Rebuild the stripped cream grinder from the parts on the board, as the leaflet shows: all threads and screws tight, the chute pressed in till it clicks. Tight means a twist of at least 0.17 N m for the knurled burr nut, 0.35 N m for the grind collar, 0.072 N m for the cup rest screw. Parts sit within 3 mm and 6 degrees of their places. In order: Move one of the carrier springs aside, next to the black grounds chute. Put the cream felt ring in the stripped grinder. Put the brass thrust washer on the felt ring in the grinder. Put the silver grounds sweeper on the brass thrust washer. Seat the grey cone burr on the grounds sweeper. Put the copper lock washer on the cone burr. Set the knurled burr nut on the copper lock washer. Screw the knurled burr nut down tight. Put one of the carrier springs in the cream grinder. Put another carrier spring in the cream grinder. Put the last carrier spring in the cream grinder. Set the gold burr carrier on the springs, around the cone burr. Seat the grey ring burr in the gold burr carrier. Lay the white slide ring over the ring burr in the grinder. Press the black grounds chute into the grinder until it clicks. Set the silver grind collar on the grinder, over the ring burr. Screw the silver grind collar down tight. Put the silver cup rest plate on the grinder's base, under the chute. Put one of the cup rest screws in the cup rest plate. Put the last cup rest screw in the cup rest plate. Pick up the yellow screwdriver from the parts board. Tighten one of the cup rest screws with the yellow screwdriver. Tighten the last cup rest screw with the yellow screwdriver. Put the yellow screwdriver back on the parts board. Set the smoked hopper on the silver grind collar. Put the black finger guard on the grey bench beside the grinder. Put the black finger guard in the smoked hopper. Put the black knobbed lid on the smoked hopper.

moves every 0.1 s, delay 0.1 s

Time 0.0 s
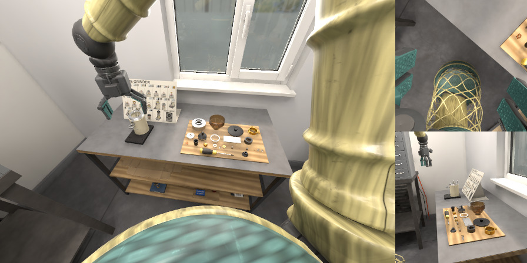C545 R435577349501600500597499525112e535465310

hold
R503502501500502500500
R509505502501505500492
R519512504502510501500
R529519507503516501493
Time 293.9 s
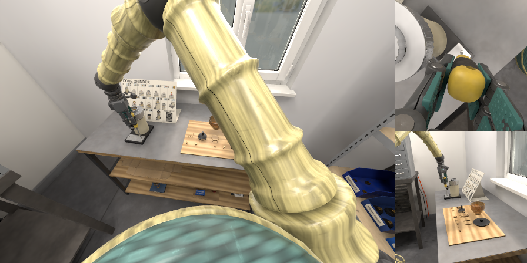C545 R407620389505600508540505409030e491499329

R505500497500441497500
R506500497500442497500e534507526
R506500497501442497500e536511529
R506499500501443498500e535515528
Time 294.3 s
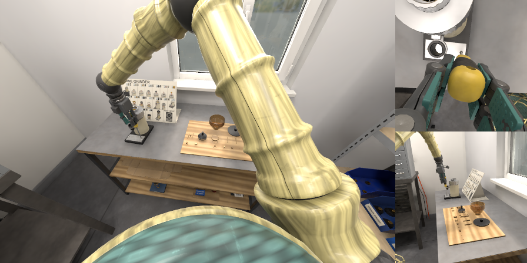C545 R409620387501599512596503473030e504500339

R506500501500444498500e533518527
R505500503500446497500e531522526
R505500503501448498500e527523524
R504500504501449498500e524524522
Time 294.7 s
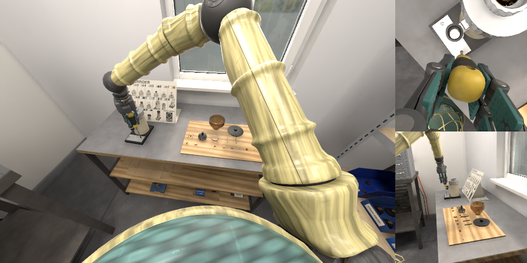C545 R412620388494599510584499554030e518508350

R503500504501449498500e521526521
R502500505501449498500e517527519
R501501505501449498500e513526516
R500500505501451498500e508525514
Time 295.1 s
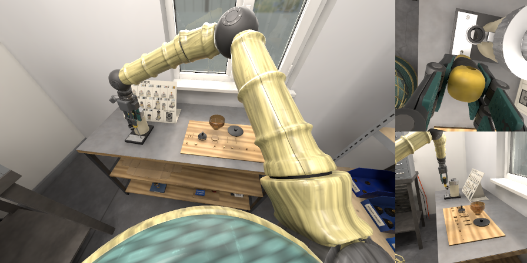C545 R413620390491599505522497598030e528519359

R499499505501451498500e505525512
R498499505502451498500e501523510
R497500504502451498500e498522509
R496500503501449497500e495521507
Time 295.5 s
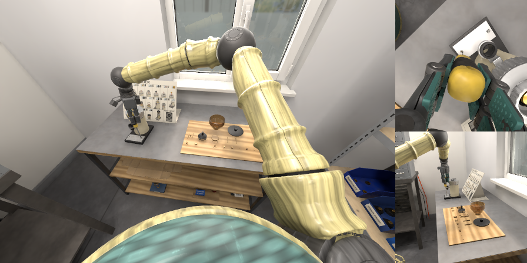C545 R413619392492600499450497587030e530529364

R495500503501449497500e492519505
R494501502501449498500e491518504
R494500501501448498500e490516503
R494499499501447498500e490514502
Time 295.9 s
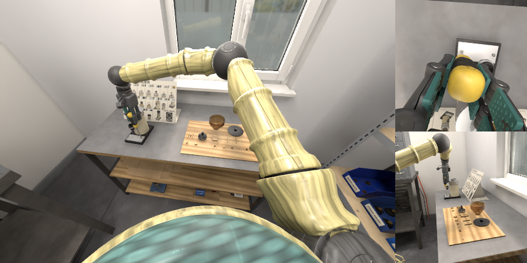C545 R411620393498600496404499528030e527538367

R494500498501448498500e490511501
R496500499501463498500e493507500
R498500499501484499500e496503500
hold
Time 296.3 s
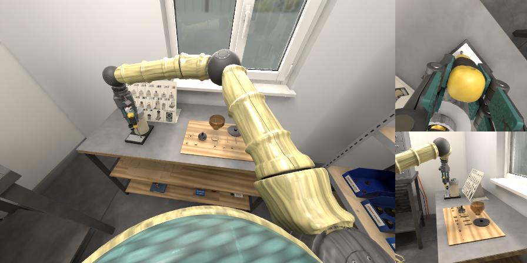C545 R409620393503600497409501459030e523543368

hold
R500504500
R500507500499503500500
R502506501499521501500
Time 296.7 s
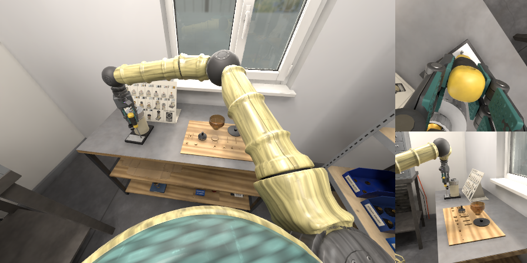C545 R408620393503600498410502456030e523544368

R505502502500541502500e509492500
R506502501500550502500e510491500
R506502500499552502500e510486498
R505502499499552502500e509484497
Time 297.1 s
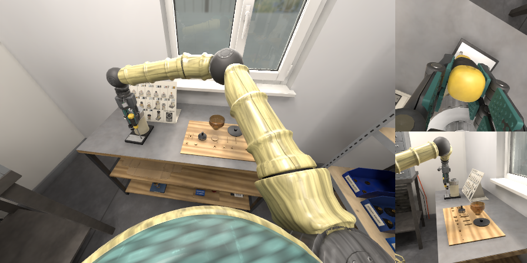C545 R410621394498600496401498514030e527540368

R505502497500551501500e507483496
R504502496499549501500e505481494
R504502496499549501500e502479493
R503502496499549501500e499479492
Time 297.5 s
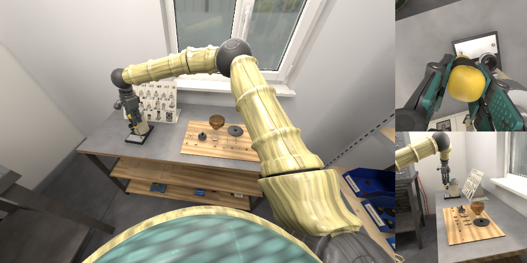C545 R412621392492600499438496578030e531532366

R502502495498550501500e496477490
R501502495498549501500e492475487
R500502494498549501500e488475486
R499502494498549501500e484475484
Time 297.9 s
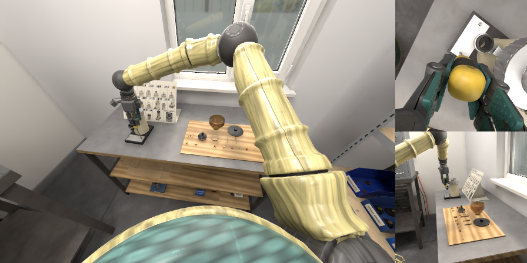C545 R413621391489599504498496600030e530524362

R498502494498549501500e480475482
R497502494498550501500e477477481
R496502495498551501500e473478480
R495502496497552501500e470479478
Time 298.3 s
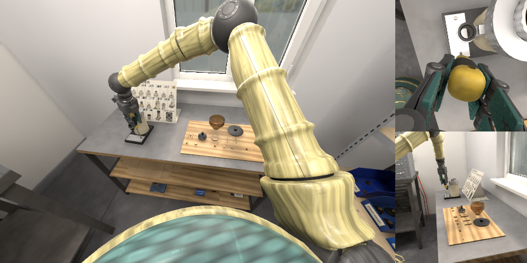C545 R412621389491599510567498574030e523512354

R494502497497555502500e467481476
R493502498498556502500e465484474
R492502499498558502500e464488474
R493502500498558502500e465491475
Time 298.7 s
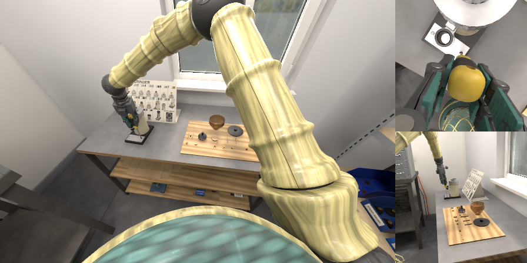C545 R410622388498599513600502502030e509504344

R494502502499558503500e466493476
R495502504499559503500e468496478
R496502505499560502500e469499479
R497500505500548501500e475499482
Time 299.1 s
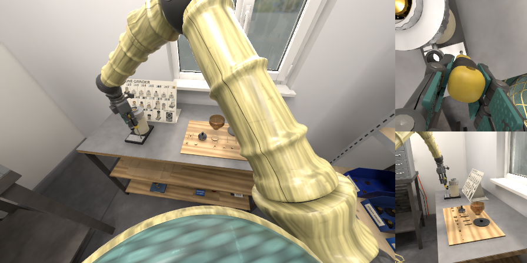C545 R408621389504600509565505424030e496500334

R498496502501525500500e487498489
R500494499501496500500
R502495496502466499500
R503498495501447498500e524499516
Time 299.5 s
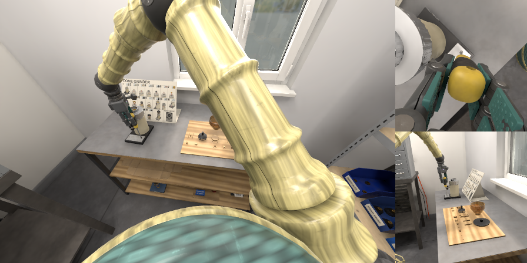C545 R407620390506600507532505405030e491500330

R504500495501441497500e530504522
R505500497501442497500e533507525
R506500497501441497500e534509526
R507499498501442497500e535512527
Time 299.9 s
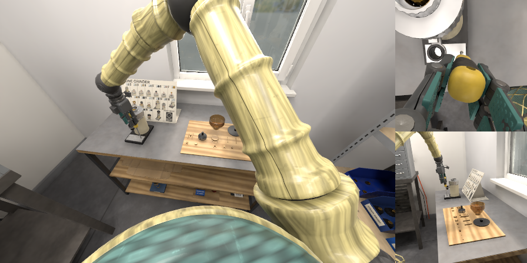C545 R409620387500599513595503470030e506502341

R507500500501443497500e534517527
R506500502500444498500e532520526
R505500503500447498500e529523525
R504500503501449498500e526524523
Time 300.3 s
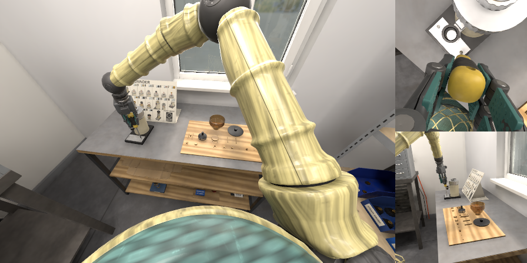C545 R411620388494599511590500544030e517507349

R503500504501449498500e522525521
R503500505501451498500e519526519
R502500505501451498500e515526517
R500500505501451498500e511526515
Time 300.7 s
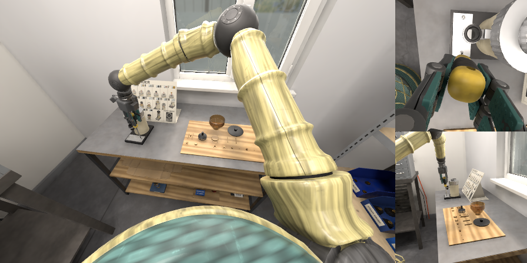C545 R413620389491599506534498594030e527518359

R499499505502451498500e507525513
R498500505502450498500e503524511
R497500505501451498500e499523509
R496499504501451498500e496522508
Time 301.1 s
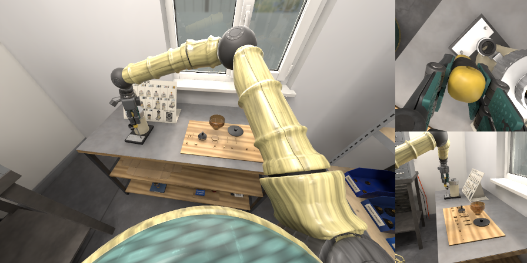C545 R413620392492600500453496588030e530531365

R496500503501451498500e494519506
R496500502501450498500e493516504
R495500502502449498500e489517504
R493500501502449498500e488514502
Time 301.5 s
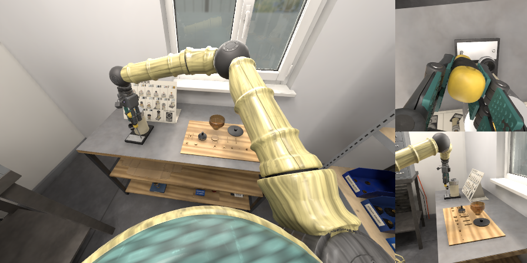C545 R411620393496600496409498541030e528537367

R493500499501449497500e487513501
R494500498501450497500e489510500
R496500499501466499500e493506500
R499500499500487500500e498502500
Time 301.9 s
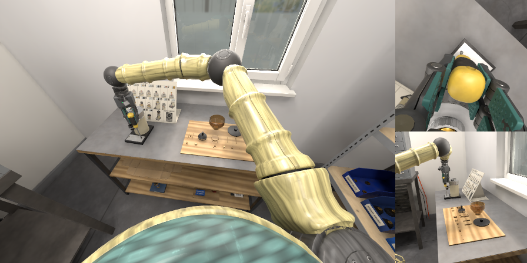C545 R409620393502600497406501467030e524543368

R500499500500498500500
R500499500
hold
R500503500
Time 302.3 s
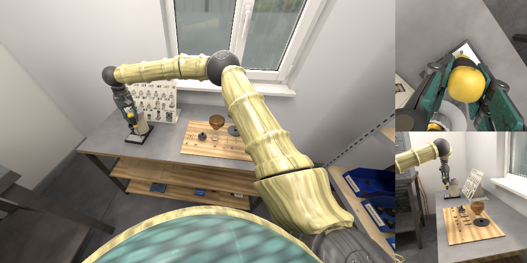C545 R408620393503600497410501456030e523543368

R500507500500501501500
R502506500500517501500e505503502
R505503501500538502500e509495501
R506502501499549502500e510491500
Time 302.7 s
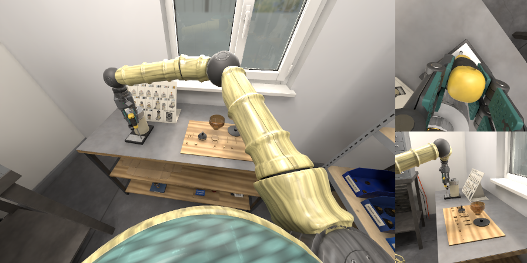C545 R409621393502600497406501465030e524544368

R506502500499551502500e510488499
R505502499499551502500e509484497
R504502497499550501500e507484496
R504502496499550501500e505482495
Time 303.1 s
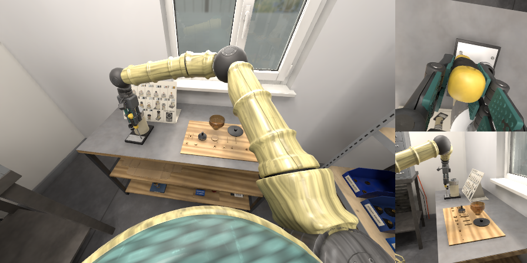C545 R411621394495600496408496538030e529539368

R504502496499549501500e503479493
R503502496499549502500e501479492
R502502495499549501500e497479491
R501502495498549501500
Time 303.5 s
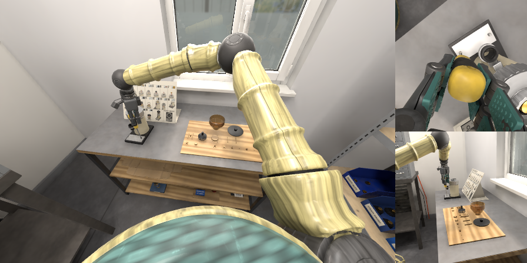C545 R413621392490599502467495594030e531528364

R500502495498549501500
R499502494498549501500e485475485
R498502494498550501500e481477484
R497502494498549501500e478477482
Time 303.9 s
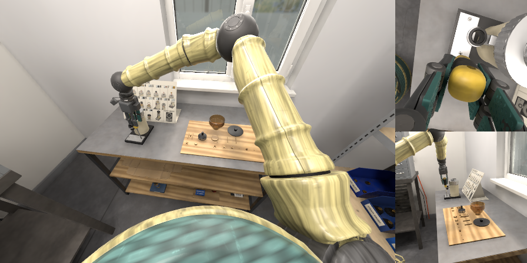C545 R413622390490599508540497592030e526517358

R496502495497550501500e475479481
R495502495497552501500e472481480
R494502496497554501500e469482478
R493502497498556502500e467484477
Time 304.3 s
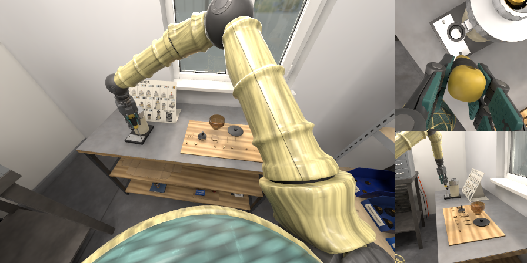C545 R411622388495599512593500538030e514507349

R493502499498558502500e467487476
R493502501498558503500e466490476
R494502503499559503500e468492477
R494502504499559503500e469495478
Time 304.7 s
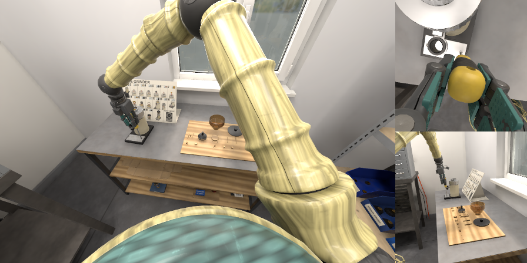C545 R409622388502599511588503453030e501502339

R495502505499559502500e470497479
R496501504500552502500e475498482
R498497502501530501500
R500494500501501500500
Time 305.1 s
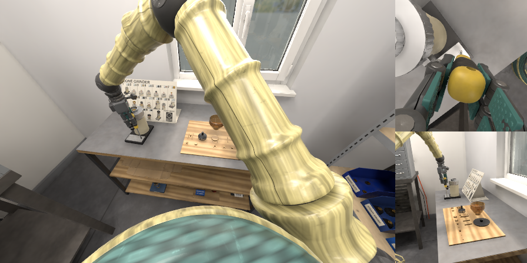C545 R407621390506600506528504404030e492501332

R502494497501471499500
R503498495501450498500e522499514
R504500495501442497500e528503520
R505500496501442497500e531506523
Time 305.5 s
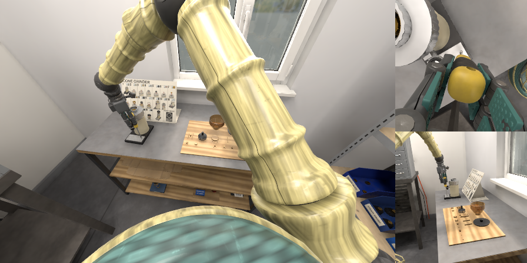C545 R408620388504599510571504429030e500501337

R506500497501442497500e533509524
R506499498501441497500e534513525
R506499500501443497500e533516526
R506500502501444497500e532519525
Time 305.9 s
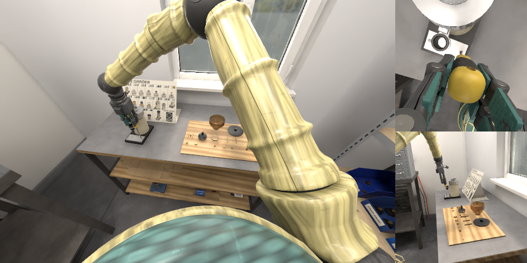C545 R410620387499599513600501499030e510504345

R505500503500446498500e529521524
R505500503500448498500e527523522
R504500504501450498500e523524520
R503501504501450498500e519525518
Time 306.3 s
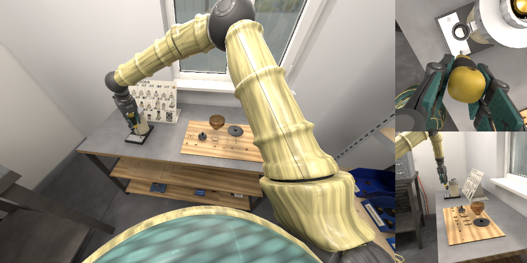C545 R413620389492599509562498579030e525516357

R502500505501451498500e515524516
R501500505501452498500e512525515
R500500506502451498500e508525513
R498500505502451498500e504524511
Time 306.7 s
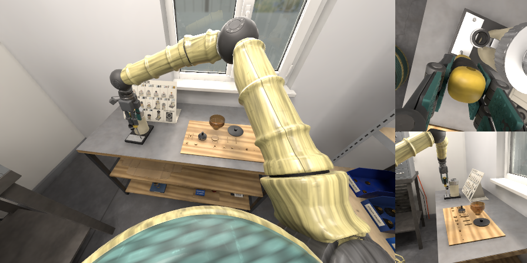C545 R413620390491599504501496600030e530524362

R497500504501451498500e500522509
R497499504501451498500e497521508
R496499504501451498500e495522507
R496500503501451498500e492519505
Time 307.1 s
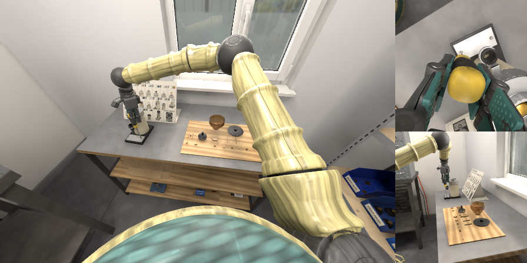C545 R412620392493600498433496574030e531534366

R495500502501449498500e490515503
R494500501502448498500e488513502
R493500499502448498500e489512501
R494500498501449498500e488512501
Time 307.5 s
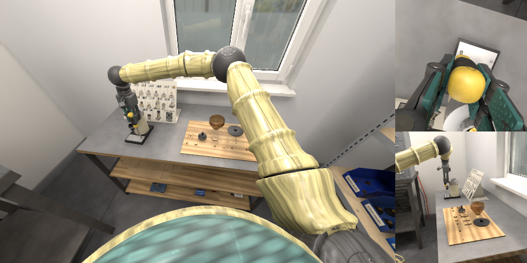C545 R410620394498600496400498508030e527541368

R496499499501462498500e491507500
R498500499501483499500e496504500
hold
hold
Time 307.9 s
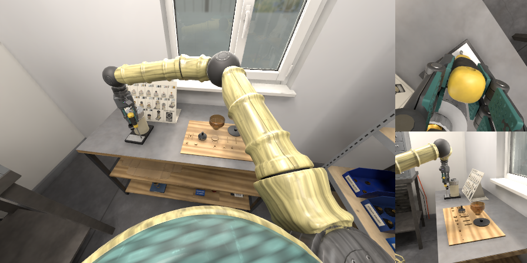C545 R408620393502600497411501455030e523545368

R500500500
R500504499
R500507499500503500500
R502505500500521501500
